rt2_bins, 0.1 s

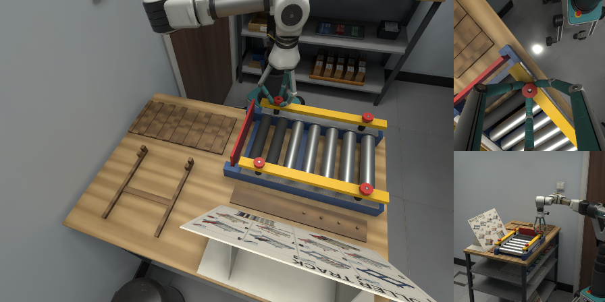R 362 -433 115, 0 0 -100, 63 78 0, 25, tips 0 -18 199, 17 9 199, -17 9 199. Base. Camera 720 -915 683, -47 33 -82, 65 75 -7

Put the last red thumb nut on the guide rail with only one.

0 128 128 128 128 128 82 240 128 128 128 128 128 128 128 128 128 128 128 128
